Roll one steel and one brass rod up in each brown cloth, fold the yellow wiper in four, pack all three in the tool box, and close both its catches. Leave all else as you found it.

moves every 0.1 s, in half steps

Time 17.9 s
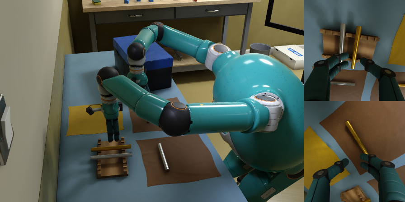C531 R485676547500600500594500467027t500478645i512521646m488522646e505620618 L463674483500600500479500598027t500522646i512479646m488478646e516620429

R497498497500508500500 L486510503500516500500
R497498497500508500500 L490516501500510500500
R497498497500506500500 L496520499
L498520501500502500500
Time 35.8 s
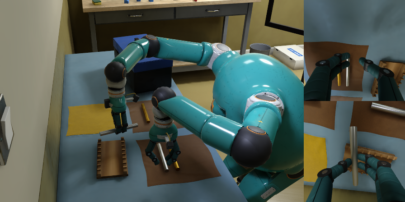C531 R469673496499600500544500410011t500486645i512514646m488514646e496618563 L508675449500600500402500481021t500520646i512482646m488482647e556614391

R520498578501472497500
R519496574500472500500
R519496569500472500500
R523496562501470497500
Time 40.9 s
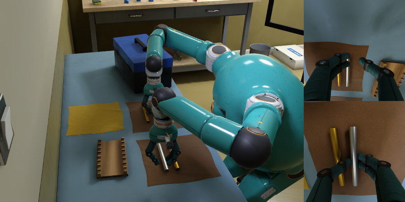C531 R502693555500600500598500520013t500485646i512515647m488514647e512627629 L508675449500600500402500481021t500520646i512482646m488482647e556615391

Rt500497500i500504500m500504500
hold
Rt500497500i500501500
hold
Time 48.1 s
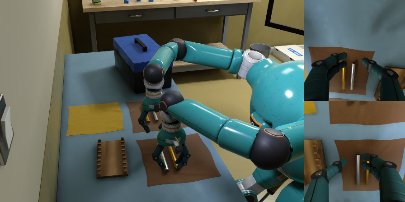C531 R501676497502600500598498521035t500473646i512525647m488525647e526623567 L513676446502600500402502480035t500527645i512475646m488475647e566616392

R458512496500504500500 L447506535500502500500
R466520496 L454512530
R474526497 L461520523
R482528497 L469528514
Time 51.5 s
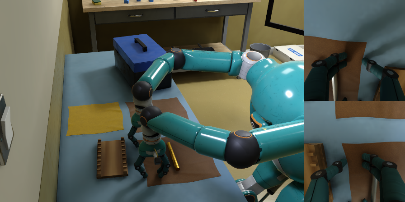C531 R492693495501600500598499519035t500474645i512526647m488525647e524632562 L500694454502600500402502481035t500527645i512475646m488475647e555627405

R504504501 L502502500
R506504501i500495500m500495500 L504502501t500496500i500504500m500505500
R506504503t500505500i500495500m500495500 L504502501t500496500i500504500m500505500
R504504503t500505500i500495500m500495500 L504502501t500496500i500504500m500505500
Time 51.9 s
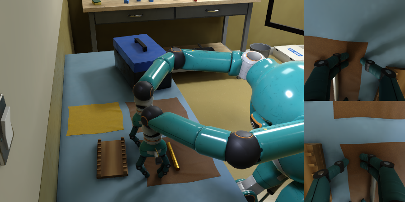C531 R493693496501600500598499519024t500479646i512520647m488520647e524632563 L501694454502600501402502481025t500522645i512480646m488479647e555627404

R504504501t500505500i500495500m500495500 L504502501t500496500i500504500m500505500
R506504501t500505500i500495500m500494500 L504504501t500496500i500504500m500506500
R506504501t500505500i500495500m500494500 L504504501t500496500i500504500m500506500
R504504501t500505500i500495500m500494500 L504504501t500496500i500504500
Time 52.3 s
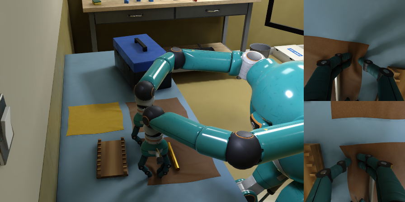C531 R494693496501600500598499519014t500484646i512514647m488515647e524632564 L502694454502600501402502481016t500517645i512484646m488484647e556627404

R504504501t500505500i500495500m500494500 L504504501t500496500i500504500m500506500
R504504501t500505500i500495500m500494500 Lt500496500i500504500m500506500
R504504503t500505500i500495500m500494500 L502504500t500496500i500504500m500506500
Rt500505500i500495500m500494500 L502504500t500496500i500504500m500506499
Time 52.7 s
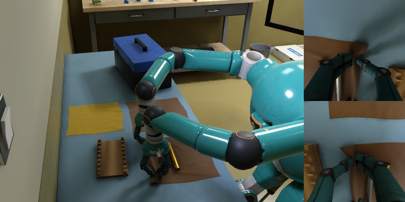C531 R495693496502600500598498519002t500490646i512509647m488510647e524632564 L503694454502600501402502481007t500513645i512489646m488489647e556626403

Rt500505500i500494500m500494500 Lt500496500i500504500m500506499
Rt500505500i500494500m500493500 Lt500496500i500504500m500506500
Rt500506500i500494500m500493500 Lt500496500i500505500
Rt500504499i500497499m500497499 Lt500496500m500505500
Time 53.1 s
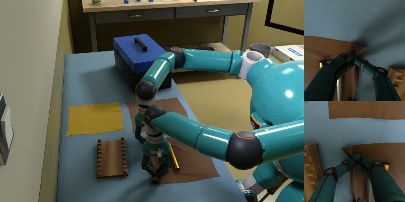C531 R495692496502600500598498519000t500493647i512505648m488507648e524632564 L503694455502600501402502481000t500509645i512493646m488493647e556626403

Rt500511495i500491496m500491496 Lt500496500i500505500m500506500
Rt500519490i500484492m500484492 Lt500495500i500505500m500501499
Rt500524486i500479490m500479490 Lt500495500i500505500m500501499
Ri500480490 Lt500497499i500502499m500503499
L498506498t500490495i500509496m500511496
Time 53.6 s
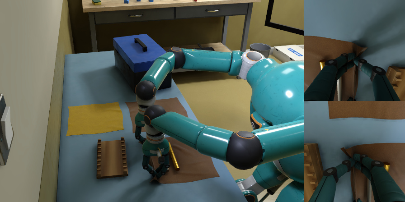C531 R495692496502600500598498519000t500494646i512504648m488506648e524632564 L503694455502600501402502481000t500507647i512495648m488493647e556626403

Lt500482490i500515492m500517493
Lt500478486i500519490m500520490
R498504502 L498504498t500478487
R498502502 L500500498
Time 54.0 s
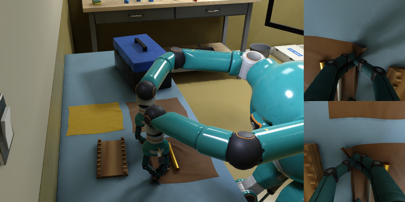C531 R495692496502600500598498519000t500494646i512504648m488506648e524632564 L503694455502600501402502481000t500506646i512495647m488495647e556626403

R500498502500500502500 L502496498498500502500
R500490502499500506500 L504490499499500506500
R502482502498500508500 L506484499498500508500
R506480503498500508500 L506482499498498508500
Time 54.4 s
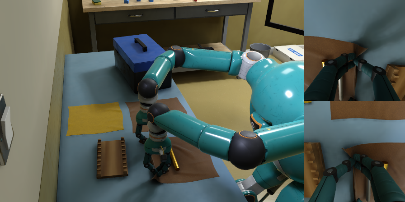C531 R496690496498600499598502520000t500494646i512504648m488505648e524631566 L504692455497600500402497481000t500506646i512495647m488495647e557625402

R507484503500500508500 L508484502498500508500
R507488503500502508500 L510488502498500508500
R507490503498502508500 L512490502498500508500e510484490
R509492504498500510500 L512492502498500508500e510484490
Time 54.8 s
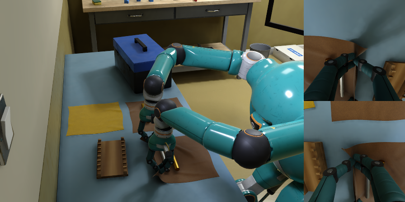C531 R498688496492600498598508519000t500494646i512504648m488505648e525629568 L506689455491600499402491481000t500506646i512495647m488495647e559622399

R511492504498500510500 L512494500498500508500
R511492504498500508500 L510494500498500508500
R509494504499500508500 L510494500499500508500
R507494503499500506500 L508494501497500507500
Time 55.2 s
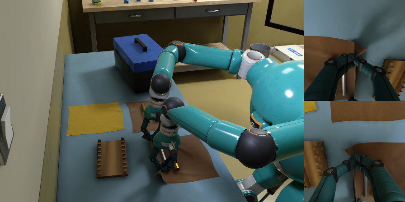C531 R500686497485599497597515519000t500494646i512504648m488505648e526627571 L508687455485599498403485481000t500506646i512495647m488495647e561620397

R506494503499500506500 L508496502
R504496503 L504498499500500502500
L502498498500500502500
hold
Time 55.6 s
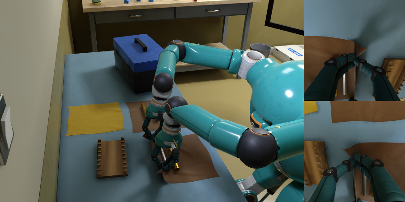C531 R501685497483599496597517519000t500494646i512504648m488505648e526627572 L509687456483598497403483481000t500506646i512495647m488495647e562619397

hold
hold
hold
hold
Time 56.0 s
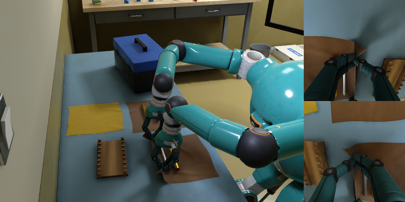C531 R501685497483599496597517519000t500494646i512504648m488505648e526627572 L509687456483598497403483481000t500506646i512495647m488495647e562619397

hold
hold
hold
hold
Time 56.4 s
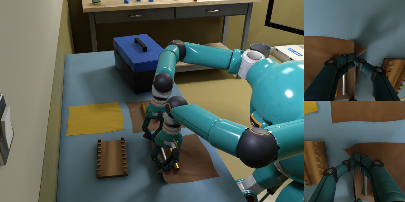C531 R500685497483599496597517519000t500494646i512504648m488505648e526627572 L509687456483598497403483481000t500506646i512495647m488495647e562619397

hold
hold
hold
hold
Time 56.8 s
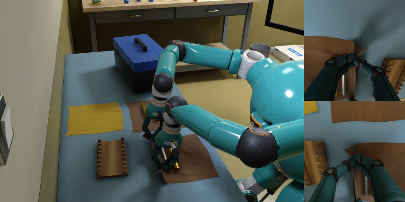C531 R500685497483599496597517519000t500494646i512504648m488505648e526627572 L509687456483598497403483481000t500506646i512495647m488495647e562619397

hold
hold
hold
hold
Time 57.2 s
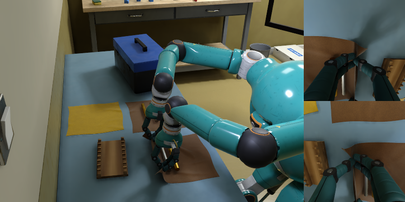C531 R500685497483599496597517519000t500494646i512504648m488505648e526627572 L509687456483598497403483481000t500506646i512495647m488495647e562619397

hold
hold
hold
hold
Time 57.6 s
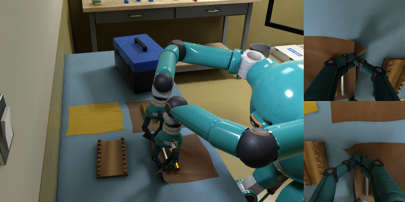C531 R500685497483599496597517519000t500494646i512504648m488505648e526627572 L509687456483598497403483481000t500506646i512495647m488495647e562619397

hold
hold
R502500500502500502500 L502500498500500502500
R504498501499500504500 L506500499
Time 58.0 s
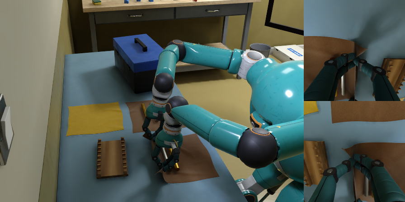C531 R501685497482598496596518519000t500494646i512504648m488505648e526627572 L509687456482598497403482482000t500506646i512495647m488495647e562619397

R508498502499500504500 L508500500499498504500
R511498504499500506500 L510498502499500506500
R513498505498500508500 L514498503498500508500
R515498505498500510500 L518498503498500510500
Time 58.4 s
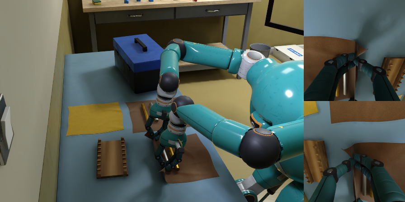C531 R503685497478598495596522519000t500494646i512504648m488505648e526626574 L511686456478598496404478481000t500506646i512495647m488495647e563618395

R517496505498500512500 L520498504498500512500
R520496504498500512500 L520498502498500512500
R522498504498500512500 L520498502498500512500
R521500506498500512500 L520498504498500512500
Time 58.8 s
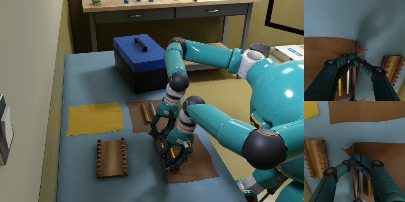C531 R507684498469595493593532519000t500494646i512504648m488505648e527625576 L515686457469595494407468482000t500506646i512495647m488495647e565617393

R519500506498502512500 L520500504498500512500
R520502504498502512500 L522504502496500511500
R522504504498500512500e504492503 L522504502496498511500
R521504506498500512500 L522504504498498512500e502494500
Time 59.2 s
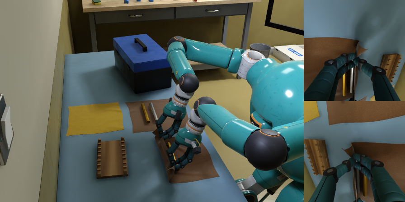C531 R512685499460591491590541517000t500494646i512504648m488505648e528625578 L520686458460591492410459482000t500506646i512495647m488496647e565617392

R519502506500500512500 L522504504498500512500e502494500
R519504506500500512500 L522504502498500512500e502496498
R522506504498500510500 L522506502498500510500
R522508504498500510500 L522508502498500510500
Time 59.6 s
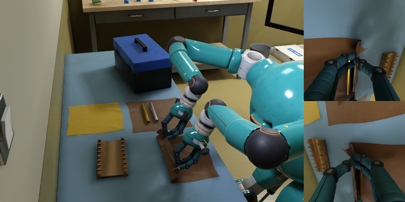C531 R516686500453588490586548517000t500494646i512504648m488505648e528625578 L524687459453588491414452483000t500506646i512495647m488496647e566616393

R519508506498500510500 L520510504498500510500
R519510506498500508500 L518510503498500508500
R515508505499500506500 L516508503497500506500
R512506502499500504500 L512506500497500504500
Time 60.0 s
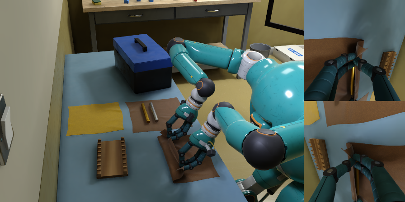C531 R519687501448585489583553516000t500494646i512504648m488505648e527626577 L528689460448585490417447484000t500506646i512495647m488496647e564618393

R508504502499500504500 L508506500500500502500
R506504501 L504504499500500502500
hold
hold
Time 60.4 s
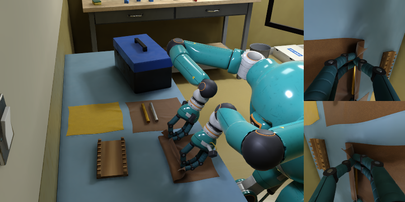C531 R520688501447584489582555516000t500494646i512504648m488505648e527627577 L528689459446584490418445484000t500506646i512495647m488496647e564618394

hold
hold
hold
hold
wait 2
